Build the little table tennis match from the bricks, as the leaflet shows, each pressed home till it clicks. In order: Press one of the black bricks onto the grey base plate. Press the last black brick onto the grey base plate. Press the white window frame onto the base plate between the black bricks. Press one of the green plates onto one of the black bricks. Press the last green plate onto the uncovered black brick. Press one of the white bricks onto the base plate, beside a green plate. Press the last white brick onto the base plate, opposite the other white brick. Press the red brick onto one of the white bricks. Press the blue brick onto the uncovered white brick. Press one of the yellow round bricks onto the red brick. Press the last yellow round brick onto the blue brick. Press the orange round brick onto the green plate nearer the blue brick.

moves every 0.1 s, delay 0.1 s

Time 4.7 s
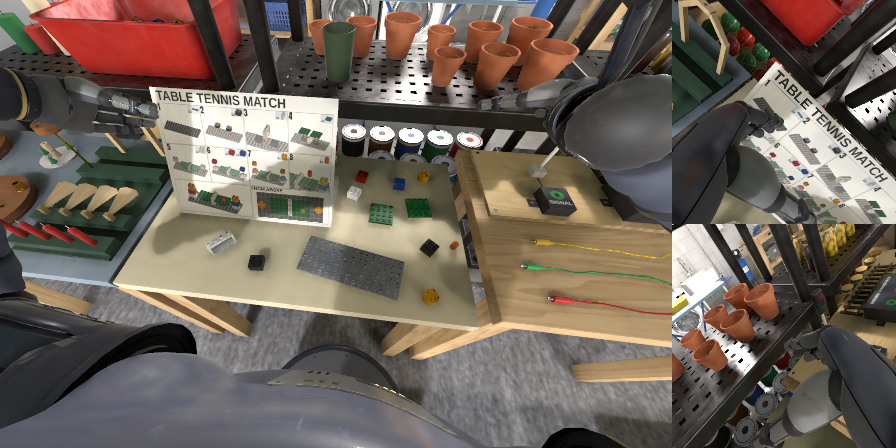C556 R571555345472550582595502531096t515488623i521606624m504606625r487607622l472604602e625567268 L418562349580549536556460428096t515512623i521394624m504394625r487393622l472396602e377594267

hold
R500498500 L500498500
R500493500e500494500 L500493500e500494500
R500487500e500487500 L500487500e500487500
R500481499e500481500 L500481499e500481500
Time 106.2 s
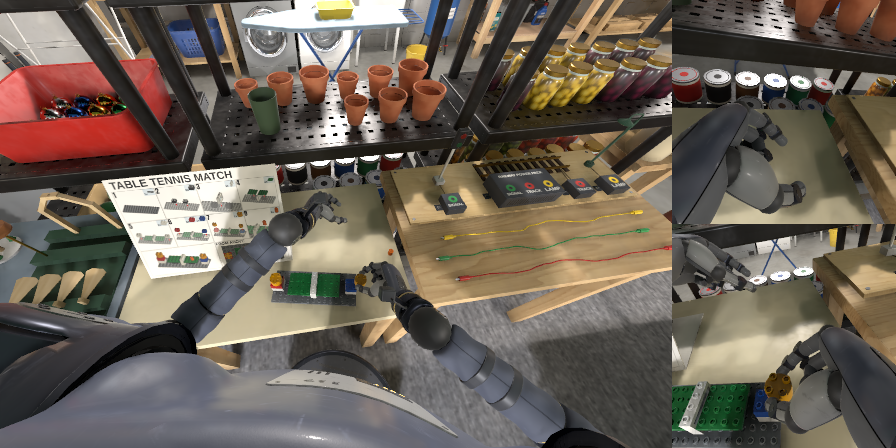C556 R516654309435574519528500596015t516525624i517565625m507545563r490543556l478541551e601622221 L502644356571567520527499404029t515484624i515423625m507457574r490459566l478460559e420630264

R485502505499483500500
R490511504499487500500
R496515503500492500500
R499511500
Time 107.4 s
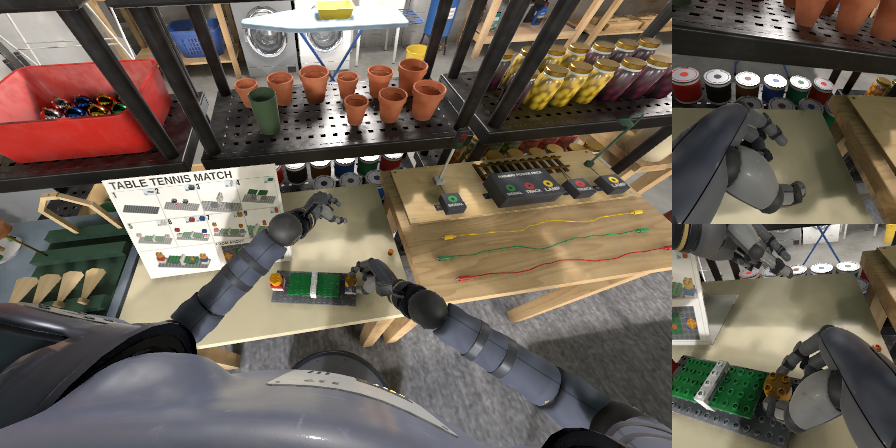C556 R511659309433574503506501600015t518525624i517565625m507545563r490543556l478541551e606618234 L502644356571567520527499404029t515484624i515423625m507457574r490459566l478460559e420630264

R500505500
R500507500
R500509500
R500512500
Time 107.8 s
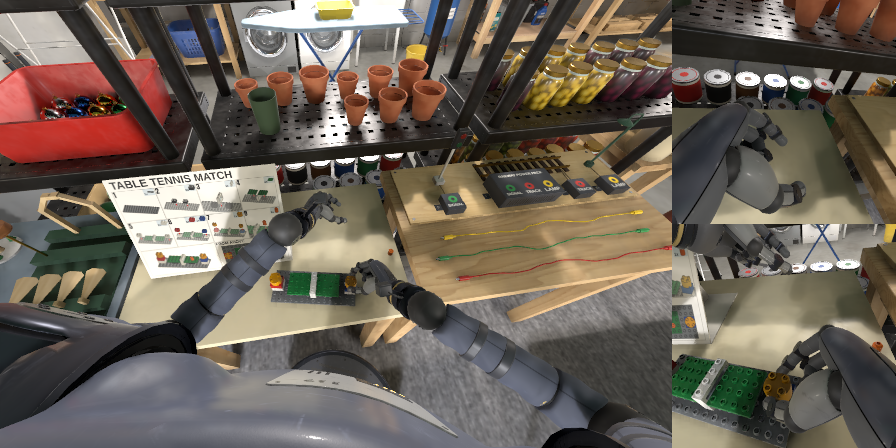C556 R511661310433574503506501600015t518525624i518565625m507545563r490543556l478541551e605619234 L502644356571567520527499404029t515484624i515423625m507457574r490459566l478460559e420630265

R500513500500500499500
R500512499503500499500
R500511498505501499500t500533488i503469486
R500510499503501498500
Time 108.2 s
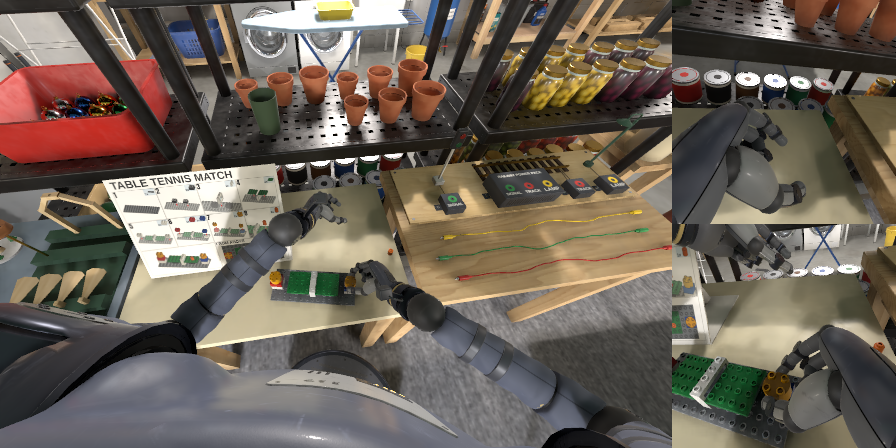C556 R511662310432573506505497600015t520525624i518564625m507545563r490543556l478541551e604619233 L502644356571567520527500404029t515484624i515423625m507457574r490459566l478460559e420630265

hold
R501511499
Re499501500
hold
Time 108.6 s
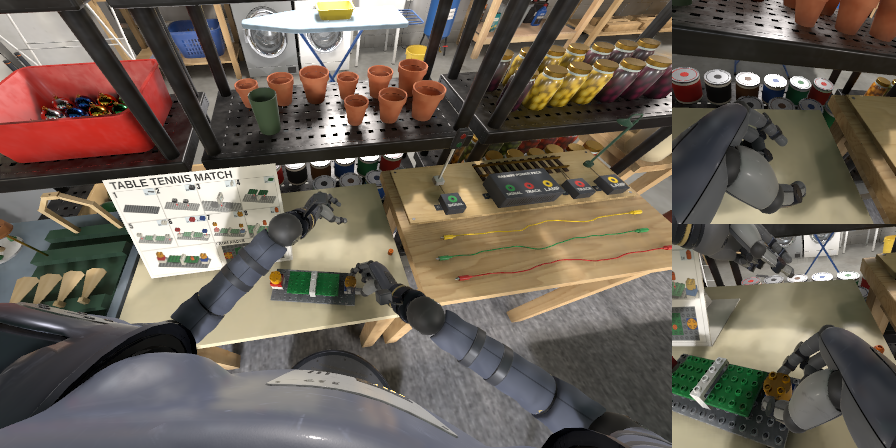C556 R511662310432573508505494600014t519525624i516565625m507545563r490543556l478541551e604620231 L502644356571567520527499404029t515484624i515423625m507457574r490459566l478460559e420630265

hold
R501505500495501499500t499525492i503476491 Lt500497500i500503500
R500500500493501499500t500509498i501491498 Lt500493499i500506499r500500499
R500499500494501499500t501499500i501500500 Lt500498500i500502500
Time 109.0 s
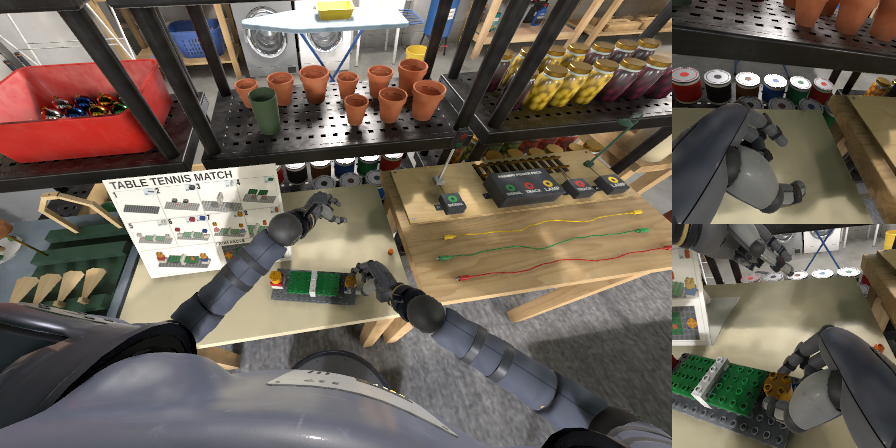C556 R511661310432573505505498600015t518525624i515565625m507545563r490543556l478541551e605619233 L502644356571567520527499404026t515482624i515425625m507457574r490459566l478460559e420630265

R500499500t502498500i501502500 Lt500493499i500507499
R500498499t502498500i500503500 Lt500502500i500499500
R501495499t501497500i500504500
R504488500t498491500i499512500m500499505r500500503l500500503
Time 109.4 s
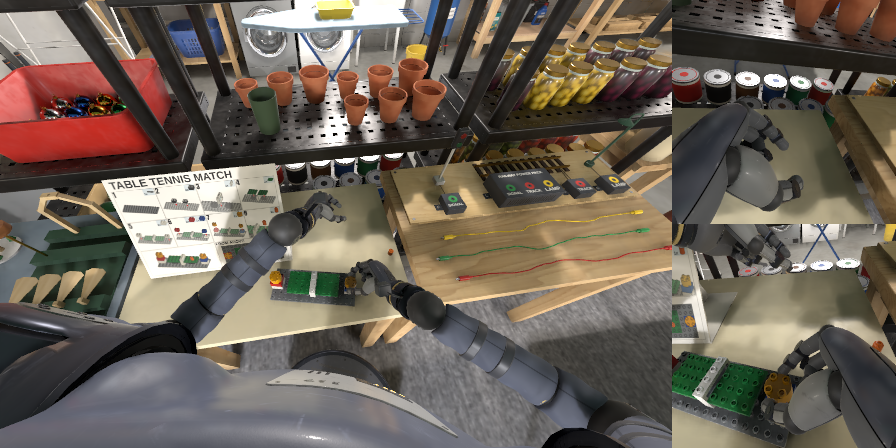C556 R511661309433574503506502600020t519522624i516568625m507545563r490543556l478541551e605619234 L502643356571567520527499404021t515478624i515428625m507457574r490459566l478460559e420630265

R509478501501500501500t497492500i499510500m500498507r500499504l500499503 L502502500
R519468500501499502500t497495500m500498507r500498507l501498506 L510506496500503500500
R529463499500499503500t498499500m500500506r500499504l500499503 L519510492500507501500
R540470500500500503500m500501504r500501503l500500503 L525512490500512501500e499497512
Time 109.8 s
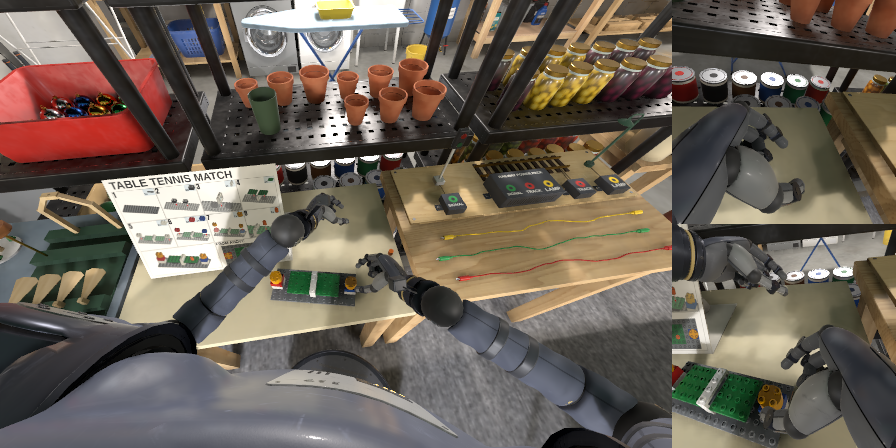C556 R517650309432573503506501600032t516514624i515579625m507542570r490541562l479540556e611614234 L505645354572567517524499403024t515481624i515426625m507457574r490459566l478460559e421630264

R547481501500500504500m500501503r500500502l500500502 L528514489501516501500e495494519
R550488503501499504500 L529515489500518501500e495492523
R550491503501499503500 L529515489500518501500e498491525
R548494503500499503500r500499501l500500501 L529514489500518501500
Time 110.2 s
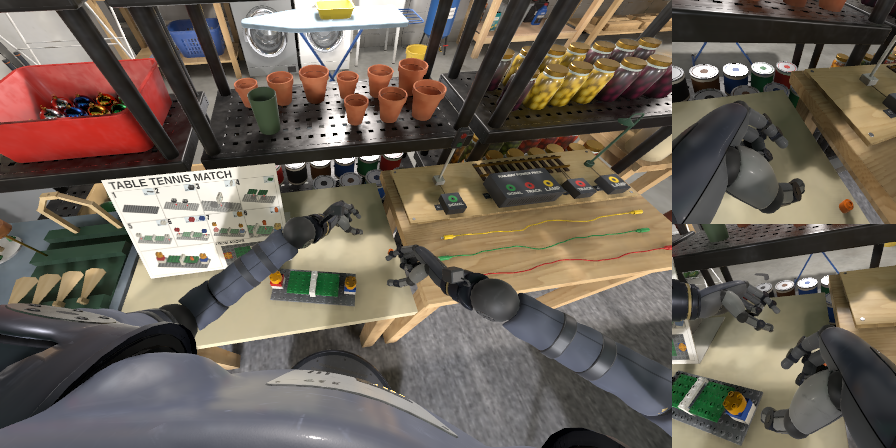C556 R536641310428569503505500600032t516514624i515579625m507543574r490541564l478540558e626597230 L517651349573568501501500400024t515481624i515426625m507457574r490459566l478460559e420628271

R543498502500500503500r500499501 L528515489500518502500
R529505502r500499502 L528516490500518502500
R513512501500500501500r500500501l501499501 L526517490500517501500
R503510501 L520518493500513500500
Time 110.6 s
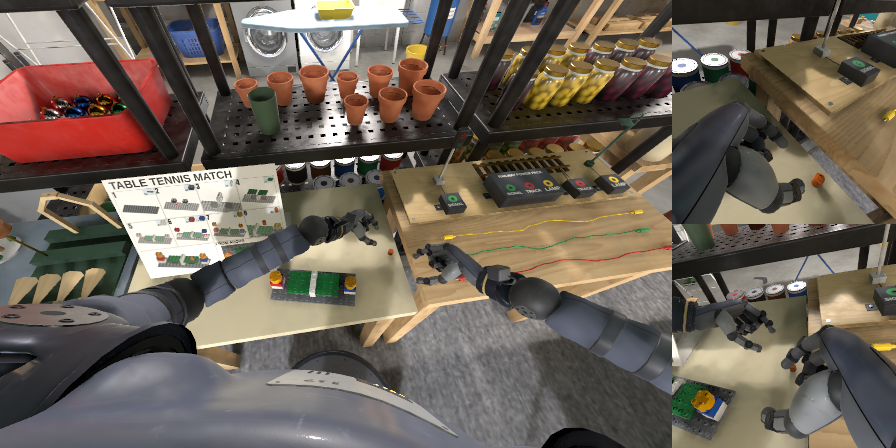C556 R551642311426567504505500600032t516514624i515579625m507544574r490540566l478540559e634581228 L529658344569570482475500403024t515481624i515426625m507457574r490459566l478460559e422623283

L513517495500507500500
L506510497
L502503498501501500500
hold
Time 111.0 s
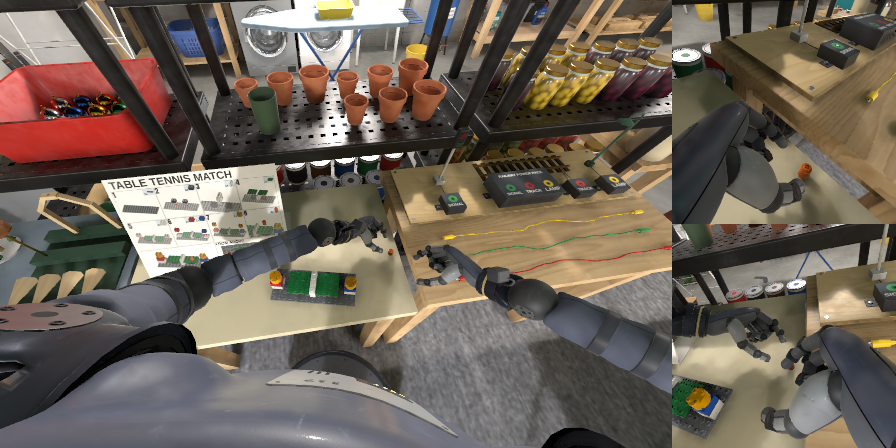C556 R552644311426567503505500600032t516514624i515579625m507544574r490540566l479539560e634581229 L534663342567570476466500406024t515481624i515426625m507457574r490459566l478460559e425621289

R500500500 L500500500500500500500
L501502500t500496500i500503500
L508508498499500500500t500495500
L515515495i500503500
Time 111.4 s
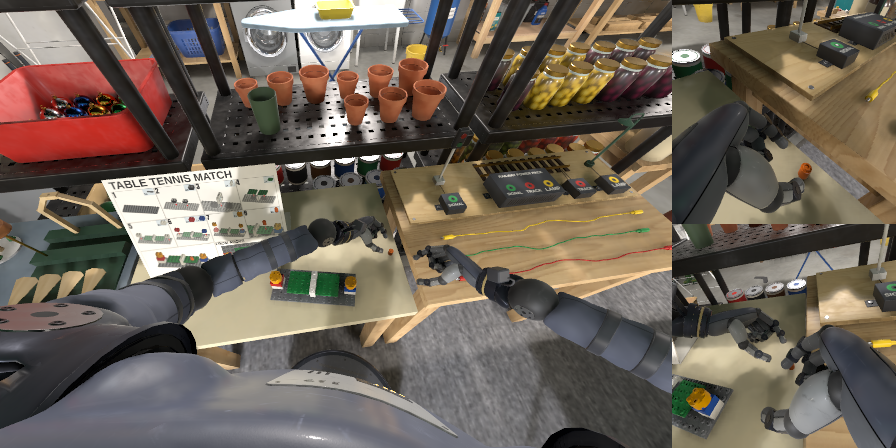C556 R552644311426567503505500600032t516514624i515579625m507544574r490540566l479539560e634581229 L535664342567570476465500406022t515479624i515428625m507457574r490459566l478460559e425621289

L518518494t500497500i500503500
L515517494t500497500i500503500
L509510497i500503500
L502503499t500497500i500503500
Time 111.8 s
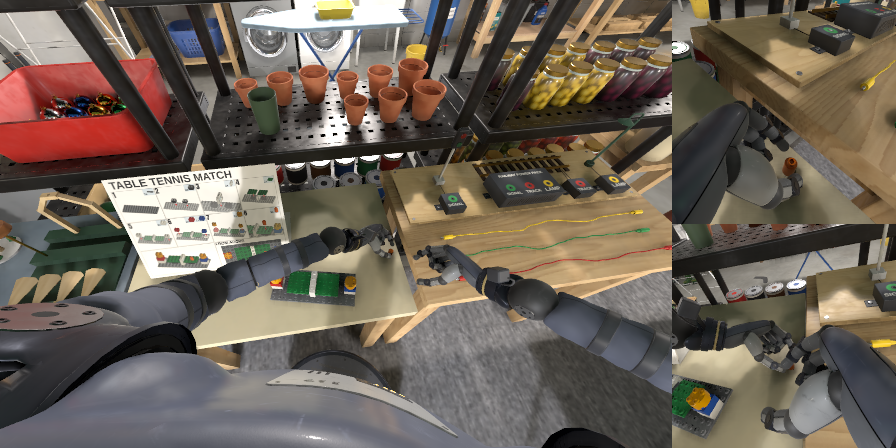C556 R552644311426567503505500600032t516514624i515579625m507544574r490540566l479539560e634581229 L541671340567570475465500406016t515475624i516431625m507457574r490459566l478460559e432624288

Lt500497500i500503500
Lt500497500i500503500
Lt500497500i500503500
Lt500497500i500503500
Lt500497500i500503500
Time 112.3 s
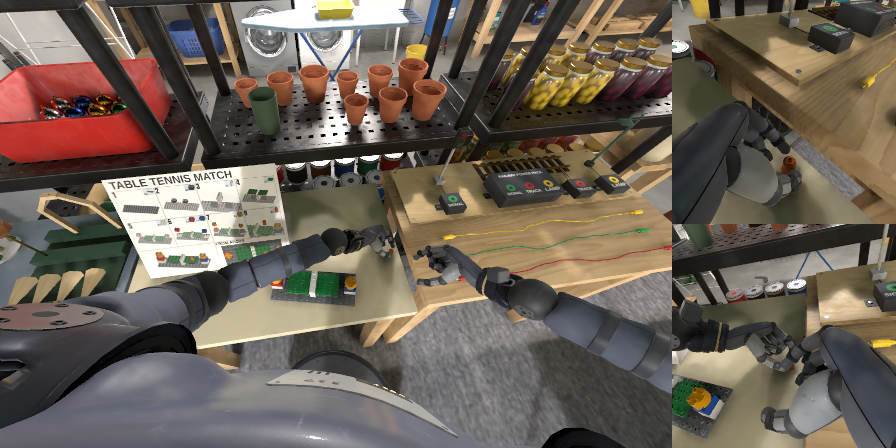C556 R552644311426567503505500600032t516514624i515579625m507544574r490540566l479539560e634581229 L542671340567570475465500406010t515471624i516435625m507457574r490459566l478460559e433624288

Lt500497500i500503500
Lt500497500i500503500
L500498500t500497500i500504500
L497488498500503500500t500501500i500502500
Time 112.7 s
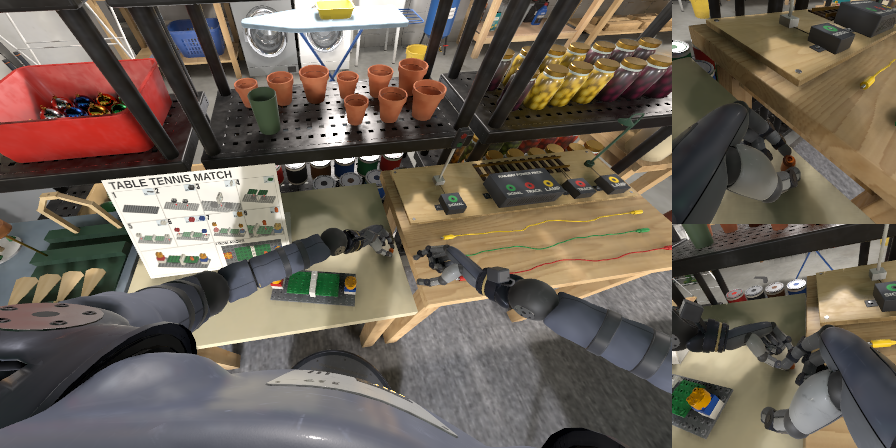C556 R552644311426567503505500600032t516514624i515579625m507544574r490540566l479539560e634581229 L542671340567570475465500406005t516467624i516438625m507457574r490459566l478460559e433624288

L493478496500506500500t500492498i501508498m500500499l501500499
L483476490500511500500t501482494i502516494m500500497r500500497l501500498
L472480483500516500500t502475490i504522490l501500497
L465486481500518500500i504522490m500500497r500500497
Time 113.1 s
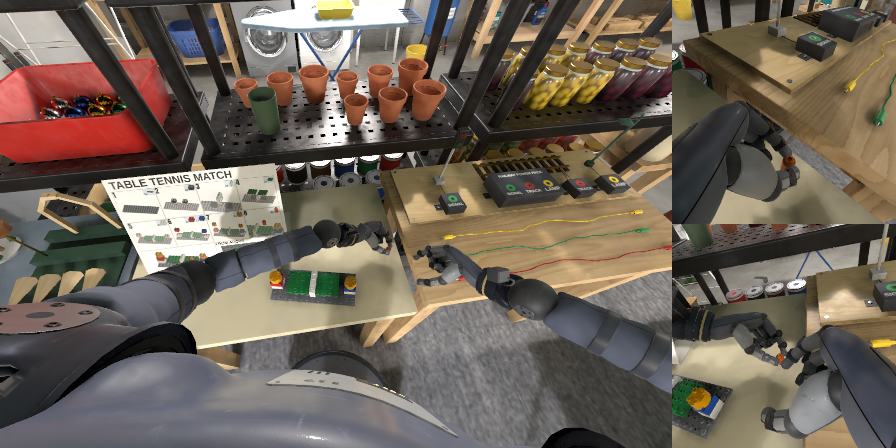C556 R552644311426567503505500600032t516514624i515579625m507544574r490540566l479539560e634581229 L536663336563570468454500411002t515466624i516441625m507457572r490460564l479460558e426620292

L463489480499519500500t503476491i504523490m500500497r500500497l500500498
L463488481499519500500m500500497l500500498
L463485483500519500500t505477491m500500497r500500497l500500498
L464485482500519499500
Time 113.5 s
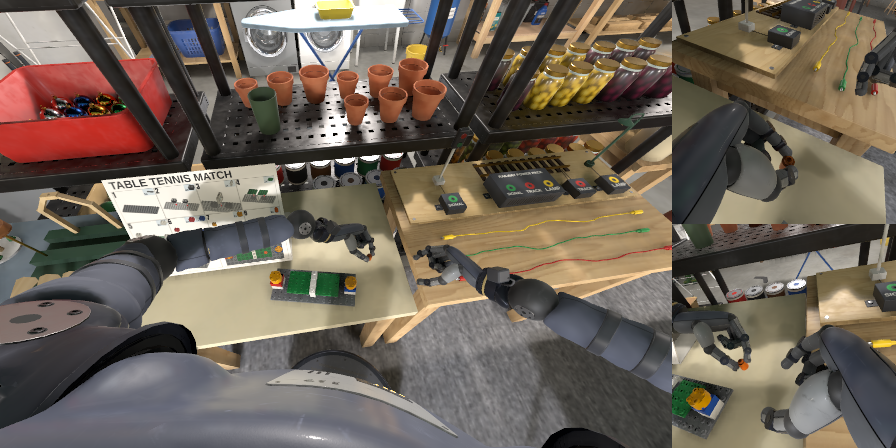C556 R552644311426567503505500600032t516514624i515579625m507544574r490540566l479539560e634581229 L521658327552571452433499426001t514465624i516441625m507457568r490460561l479460555e410607298

L464487480499519499500m500500497r500499497l500499498
L465491476499519500500
L468495474500518500500
L472504473500518500500m500499498r500499498l500499498
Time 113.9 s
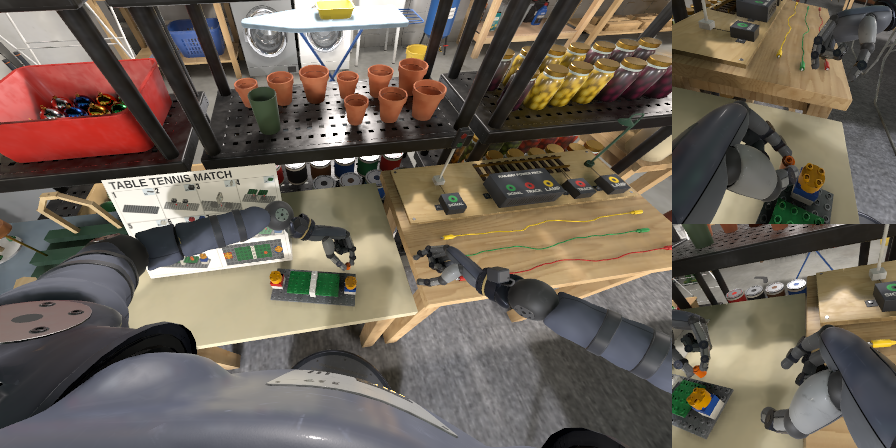C556 R552644311426567503505500600032t516514624i515579625m507544574r490540566l479539560e634581229 L505653317537570440415500447001t514465624i516441625m507456565r490459558l478459553e401602296

L476512476499517500500
L485518484499512500500
L493519493500506500500t505476490m500499499r500498499
L498513497
